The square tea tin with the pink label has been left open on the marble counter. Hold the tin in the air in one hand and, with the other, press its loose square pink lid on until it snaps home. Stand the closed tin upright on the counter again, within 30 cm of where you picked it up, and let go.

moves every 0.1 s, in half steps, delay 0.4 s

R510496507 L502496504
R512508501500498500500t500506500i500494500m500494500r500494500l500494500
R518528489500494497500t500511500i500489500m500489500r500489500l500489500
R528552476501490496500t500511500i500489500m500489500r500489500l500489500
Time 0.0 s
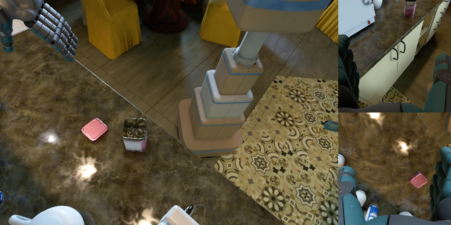C557 R407607372501600500600499510156t500404681i543593684m514593684r486593684l457593684e469534427 L632613289408540499501503600156t500597680i543407683m514407683r486407683l457407683e692591373

R537570460504488495500t500510499i500489500m500489500r500489500l500489500
R549574444507482498500t500509499i500489500m500489500r500489500l500489500
R561568431506472502500t500510499i500497499m500497499r500497499l500497499
R573554425502462507500t500503499i500497499m500497499r500497499l500497499
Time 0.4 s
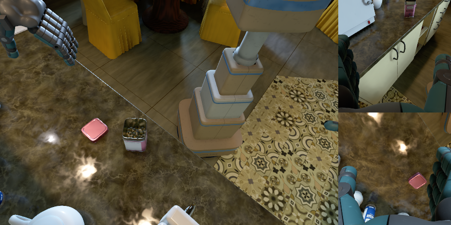C557 R408612369503600500599497513148t500411682i543585684m514585684r486585684l457585684e469538425 L632613289408540499501503600156t500597680i543407683m514407683r486407683l457407683e692591373

R582542426494454511500t500503500i500497500m500497500r500497500l500497500
R584534430488450513500t500502500i500498500m500498500r500498500l500498500
R582530439486450515500t500510502i500496501m500496501r500496501l500496501
R575528446484454515500t500501500i500499500m500499500r500499500l500499500
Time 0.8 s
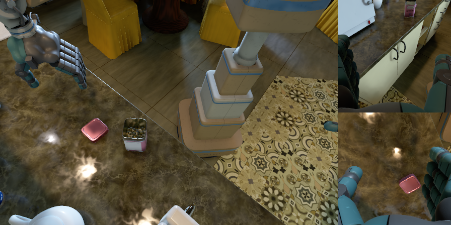C557 R417627357504600505596495526128t500421681i543575684m514575684r486575684l457575684e472555416 L632613289408540499501503600156t500597680i543407683m514407683r486407683l457407683e692591373

R563526455484460515500t500506500i500497500m500497500r500497500l500497500
R550524470486468512500t500497499i500501500m500501500r500501500l500501500
R532516484488478509500t500503500i500499500m500499500r500499500l500499500
R516508495492488504500t500497500i500501500m500501500r500501500l500501500
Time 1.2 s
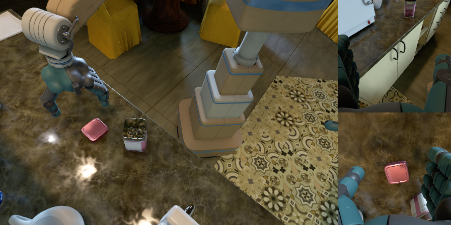C557 R437637339491600497577509563120t500426681i543572684m514572684r486572684l457572684e473563418 L632612289408540500501503600156t500597680i543407683m514407683r486407683l457407683e693591373

R506502502
hold
hold
hold
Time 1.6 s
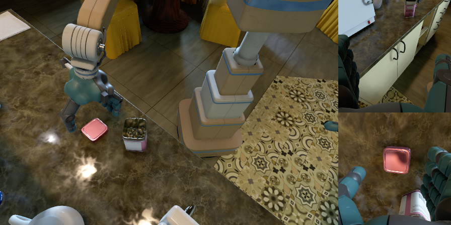C557 R446642332484598485561522577118t500427681i543571684m514571684r486571684l457571684e473567423 L632613289408540500501503600156t500597680i543407683m514407683r486407683l457407683e692591373

hold
R502492504
R502490507
R501490508
hold
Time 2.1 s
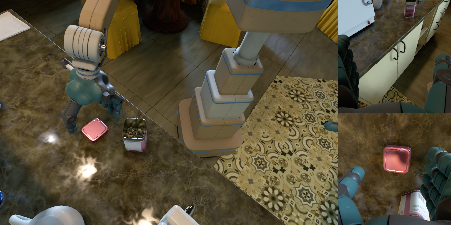C557 R446643332484598484560522577121t500425681i543572684m514572684r486571684l457571684e473567424 L632613289408540500501503600156t500597680i543407683m514407683r486407683l457407683e692591373

hold
R499508502505502496500i500499500m500499500r500499500l500499500
R495522496513502490500t500503500i500496500m500496500r500496500l500496500
R493538492517504483500
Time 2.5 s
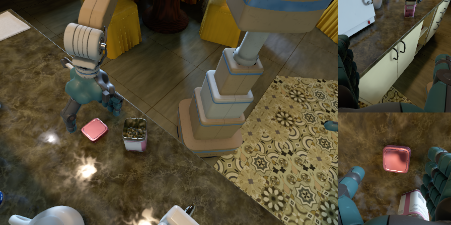C557 R446642332484597484560522577121t500425681i543572684m514572684r486572684l457572684e473566424 L632613289408540500501503600156t500597680i543407683m514407683r486407683l457407683e692591373

R494546491520504480500i500496500m500496500r500496500l500496500
R499548494516502485500t500503500i500496500m500496500r500496500l500496500
R504542498510502490500i500496500m500496500r500496500l500496500
R504534505t500503500i500496500m500496500r500496500l500496500
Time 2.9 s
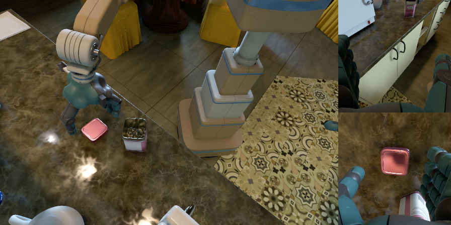C557 R445646331490599491562514577118t500426681i543570684m514570684r486570684l457570684e475570420 L632613289408540499501503600156t500597680i543407683m514407683r486407683l457407683e692591373

R504526508t500503500i500496500m500496500r500496500l500496500
R502512507500500503500i500496500m500496500r500496500l500496500
R501500506t500503500i500496500m500496500r500496500l500496500
Rt500503500i500496500m500496500r500496500l500496500
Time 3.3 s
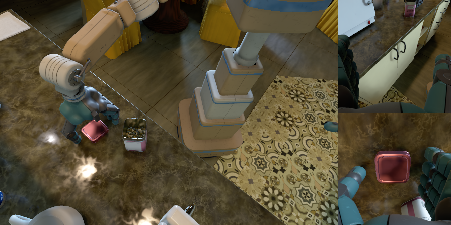C557 R444657329502600501564498577111t500428681i543565684m514565684r486565684l457565684e484578402 L632613289408540499501503600156t500597680i543407683m514407683r486407683l457407683e692592373

Rt500503500i500496500m500496500r500496500l500496500
R503494502t500503500i500495500m500495500r500495500l500495500
R502494504t500505500i500494500m500494500r500494500l500494500
Rt500510500i500490500m500490500r500490500l500490500
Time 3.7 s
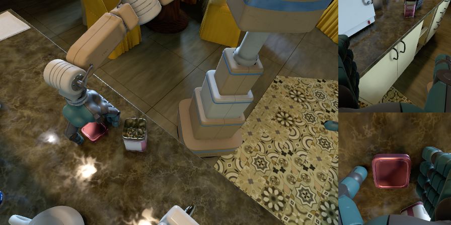C557 R444660330501600502564498577105t500430681i543561684m514561684r486561684l457561684e486580401 L632612289408540499501503600156t500597680i543407683m514407683r486407683l457407683e692592373

Rt500511500i500488500m500488500r500488500l500488500
Rt500511500i500488500m500488500r500488500l500488500
Rt500511500i500495500m500495500r500495500l500495500
Rt500501500i500499500m500499500r500499500l500499500
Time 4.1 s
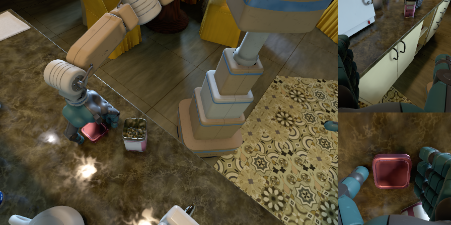C557 R444660330501600502564498577095t500434681i543555684m514555684r486555684l457555684e486580401 L632613289408540500501503600156t500597680i543407683m514407683r486407683l457407683e692591373

Rt500510499i500496499m500496499r500496499l500496499
Rt500519498i500492499m500492499r500492499l500492499
Rt500525496i500490498m500490498r500490498l500490498
Rt500524497
Rt500525497i500488498m500488498r500488498l500488498
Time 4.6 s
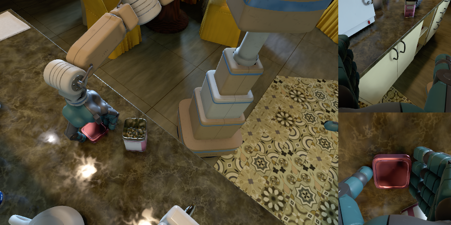C557 R444660330501600502564498577077t500442681i543545684m514545684r486545684l457545684e486580401 L632613289408540500501503600156t500597680i543407683m514407683r486407683l457407683e692591373

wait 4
R505494504
hold
hold
R505472504
R505448504498502499500
R504432501497514498500
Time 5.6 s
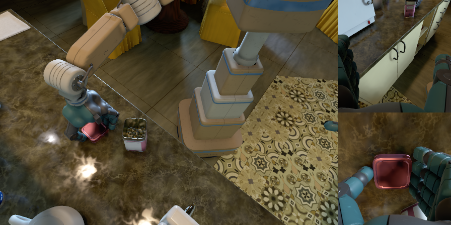C557 R444660329501600502564498577075t500444680i543545684m514545684r486545684l457545684e486580401 L632613289408540500501503600156t500597680i543407683m514407683r486407683l457407683e692591373

R511428496496528495500
R514422491498536493500
R517422487499542492500
R524422488498544493500
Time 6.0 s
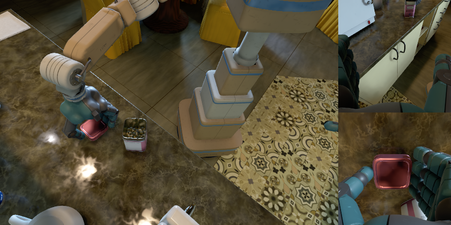C557 R445653329501600501566498575075t500444680i543545684m514545684r486545684l457545684e484578403 L632613289408540500501503600156t500597680i543407683m514407683r486407683l457407683e692591373

R537426487498542493500
R554440488500540497500
R571456485504540501500
R585472486506538502500
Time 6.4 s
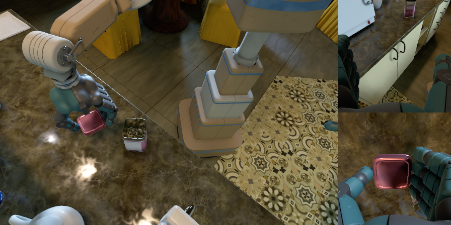C557 R447640327505600499582496557075t500444680i543545684m514545684r486545684l457545684e480571404 L632613289408540500501503600156t500597680i543407683m514407683r486407683l457407683e692591373

R595482486505534504500
R593492489504532505500
R586498491502530504500
R565504496502522501500
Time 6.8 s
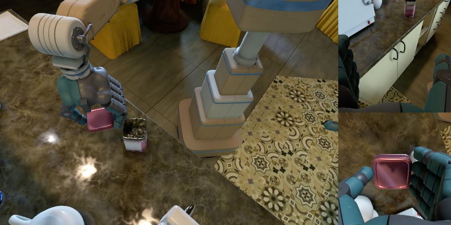C557 R460626322506600498597495525075t500444680i543545684m514545684r486545684l457545684e478567405 L632612289408540500501503600156t500597680i543407683m514407683r486407683l457407683e692591373

R544508501500514500500
R522506504500508500500
hold
hold
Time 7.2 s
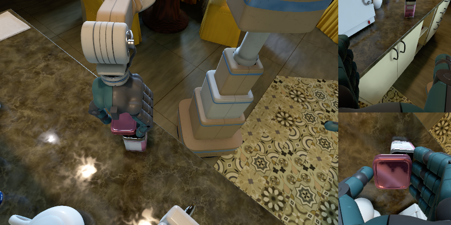C557 R480626320501600500600499501075t500444680i543545684m514545684r486545684l457545684e481573403 L632613289408540500501503600156t500597680i543407683m514407683r486407683l457407683e692591373

hold
hold
hold
R500496503
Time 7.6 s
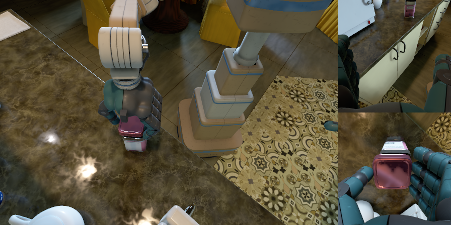C557 R483627319501600500600499496075t500444680i543545684m514545684r486545684l457545684e483577402 L632613289408540500501503600156t500597680i543407683m514407683r486407683l457407683e692592373

hold
hold
hold
R510500507492500507500
R517504510486500515500
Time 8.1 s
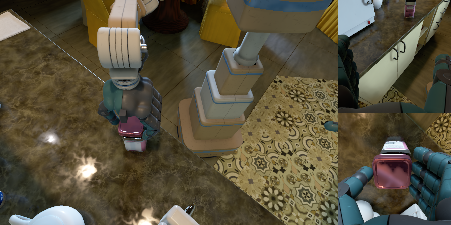C557 R483627319501600500600499496075t500444680i543545684m514545684r486545684l457545684e483576402 L632613289408540500501503600156t500597680i543407683m514407683r486407683l457407683e692592373

R516504512485500516500
R516502509487500510500
R510506507494500505500
R503508502
R500506500
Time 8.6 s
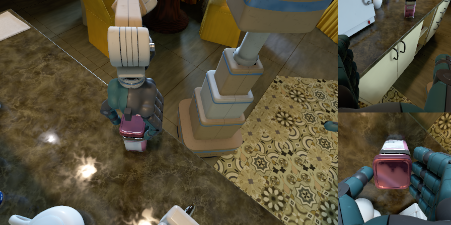C557 R485629320496600495600504496075t500444680i543545684m514545684r486545684l457545684e482577406 L632613289408540500501503600156t500597680i543407683m514407683r486407683l457407683e692592373

R497500498
R496496499
R496496499
R496498499502500497500
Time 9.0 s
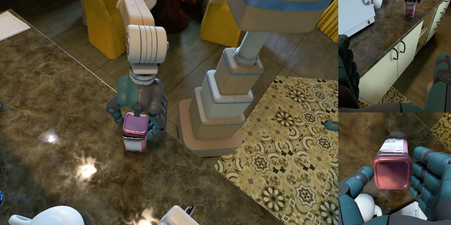C557 R486631321490599490599510496075t500444680i543545684m514545684r486545684l457545684e482579409 L632613289408540500501503600156t500597680i543407683m514407683r486407683l457407683e692591373

R497500500507500490500
R497502500510500490500
R500504500510500490500
R503504502509500492500
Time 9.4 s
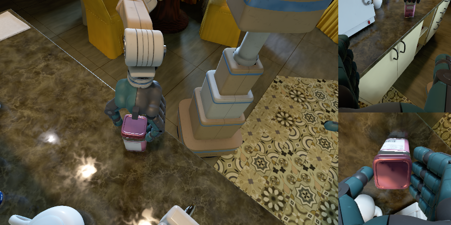C557 R485631320490599490599509496075t500444680i543545684m514545684r486545684l457545684e482580409 L632612289408540500501503600156t500597680i543407683m514407683r486407683l457407683e692591373

R504504505505500494500
R502504507502500497500
R502502507
hold
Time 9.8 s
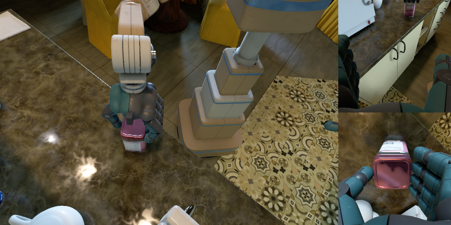C557 R485633319498600497600502496075t500444680i543545684m514545684r486545684l457545684e484580404 L632613289408540499501503600156t500597680i543407683m514407683r486407683l457407683e692591373

hold
hold
Rt500518498i500491499m500491499r500491499l500491499
Rt500506500i500497500m500497500r500497500l500497500
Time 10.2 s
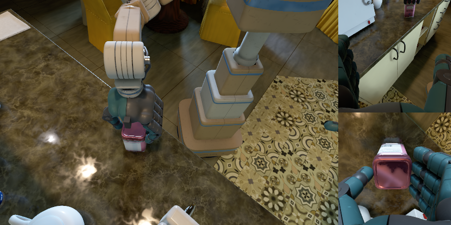C557 R485634319501600500600499497075t500444680i543545684m514545684r486545684l457545684e485581403 L632613289408540499501503600156t500597680i543407683m514407683r486407683l457407683e692592373

Rt500499500i500501500m500501500r500501500l500501500
Rt500499500i500501500m500501500r500501500l500501500
Rt500499500i500502500m500502500r500502500l500502500
Rt500498500i500503500m500503500r500503500l500503500
Rt500495500i500507500m500508500r500508500l500507500
Rt500488500i500514500m500515500r500515500l500514500
Rt500486500i500516500m500516500r500516500l500516500
Rt500491500
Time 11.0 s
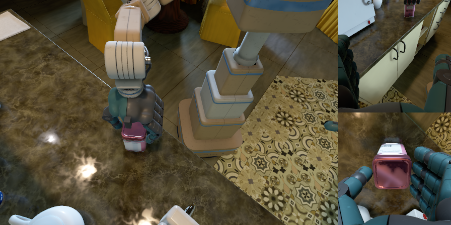C557 R485635319501600500600499496079t500441680i543546684m514546684r486546684l457546684e485581403 L632613289408540500501503600156t500597680i543407683m514407683r486407683l457407683e692592373

Rt500497500
Rt500501500
Rt500502500
hold
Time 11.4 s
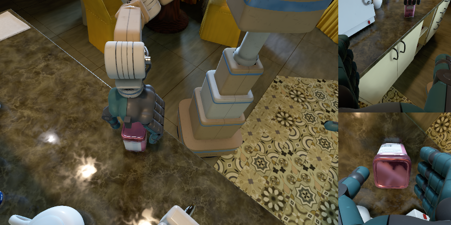C557 R485635319501600500600499496100t500433680i543559684m514559684r486559684l457559684e485581403 L632613289408540500501503600156t500597680i543407683m514407683r486407683l457407683e692592373

hold
R501502506490500500500
R500508510479500502500
R499514514468500503500
R500518517460500503500
R501522518456498502500
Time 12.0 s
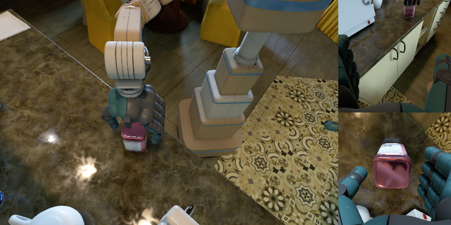C557 R485635319501600499600499497108t500431680i543565684m514565684r486565684l457565684e485581403 L632613289408540500501503600156t500597680i543407683m514407683r486407683l457407683e692592373

R502528514453498503500
R503534512452498501500
R503538510452498501500
R503538510457498501500
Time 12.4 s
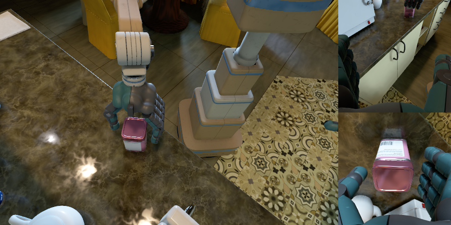C557 R485639321499597475600500496108t500431680i543565684m514565684r486565684l457565684e477576419 L632612289408540500501503600156t500597680i543407683m514407683r486407683l457407683e692592373

R503536510462498501500
R501528508470500500500
R501518506480500500500
R502506504489500502500
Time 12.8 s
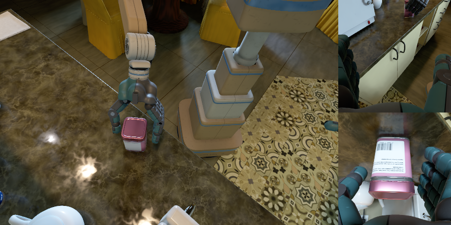C557 R485648322497582443600501497108t500431680i543565684m514565684r486565684l457565684e474572439 L632613289408540500501503600156t500597680i543407683m514407683r486407683l457407683e692591373

hold
hold
hold
Rt500506500i500495500m500495500r500495500l500495500
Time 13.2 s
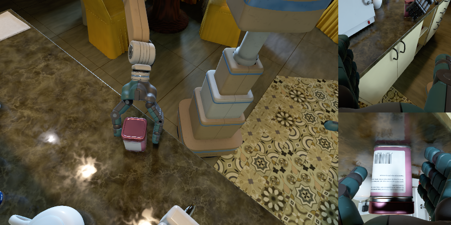C557 R485653323498570429600500497108t500431680i543565684m514565684r486565684l457565684e478580449 L632612289408540500501503600156t500597680i543407683m514407683r486407683l457407683e692591373

Rt500511500i500489500m500489500r500489500l500489500
Rt500512500i500489500m500489500r500489500l500489500
Rt500512500i500489500m500489500r500489500l500489500
Rt500512500i500488500m500488500r500488500l500488500
Rt500512500i500488500m500488500r500488500l500488500
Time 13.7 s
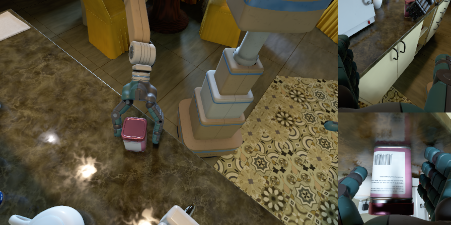C557 R485654323497569428600501497108t500431680i543565684m514565684r486565684l457565684e479581450 L632613289408540500501503600156t500597680i543407683m514407683r486407683l457407683e692591373

Rt500506500i500488500m500488500r500488500l500488500
Rt500501500i500501500m500501500r500501500l500501500
Rt500509499i500500499m500500499r500500499l500500499
Rt500520497i500496499m500497499r500497499l500496499
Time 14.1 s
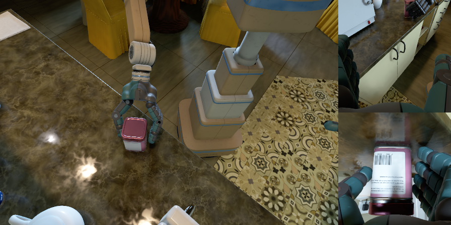C557 R485654323497570428600501497083t500443680i543552684m514552684r486552684l457552684e479581450 L632613289408540500501503600156t500597680i543407683m514407683r486407683l457407683e692591373

Rt500523496i500493499m500493499r500493499l500493499
Ri500493499m500492499r500492499l500492499
Rt500523495i500488498m500487498r500487498l500487498
hold
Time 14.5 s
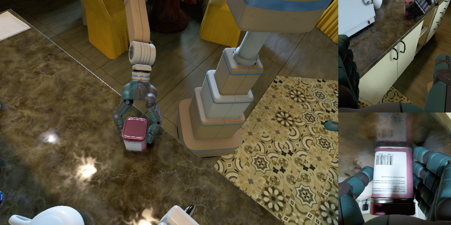C557 R485654323497570428600501497071t500448680i543545684m514545684r486545684l457545684e479581450 L632613289408540500501503600156t500597680i543407683m514407683r486407683l457407683e692591373

hold
hold
hold
R503494502
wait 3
R503470502 L501500508490504503500t500498500i500501500m500501500r500501500l500501500
R509448502 L503504512481508506500t500495503i500502501m500502501r500502501l500502501
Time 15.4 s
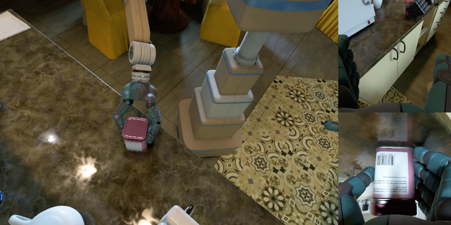C557 R485654323497570428600501497067t500452680i543544684m514544684r486544684l457544684e479581450 L632613289408540500501503600156t500597680i543407683m514407683r486407683l457407683e692591373

R534444495500494500500 L504508515474510508500t500498500i500501500m500501500r500501500l500501500
R560452490500486500500 L505512516467512511500t500495502i500502501m500502501r500502501l500502501
R587458487499482502500t500524495m500488498r500488498l500488498 L504514518462514511500t500491503i500504501m500504501r500504501l500504501
R602466486499478502500 L505516521458514513500t500502499i500500499m500500499r500500499l500500499
R611474488500476500500 L502516521456514515500t500501500i500500499m500500499r500500499l500500499
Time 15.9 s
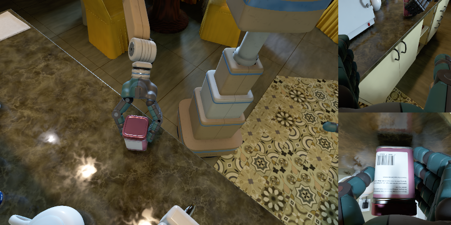C557 R485650323497570428600501497067t500452680i543544684m514544684r486544684l457544684e476576449 L632613290408539500503508600156t500596681i543407684m514407684r486407684l457407684e692592374

R614478487498476499500 L499516522458514513500t500505497i500498499m500498499r500498499l500498499
R614482490500476497500 L496514522456514512500t500503498i500499500m500499500r500499500l500499500
R613484492501474498500 L495512521456512512500
R613482492500472500500 L495512521456510512500
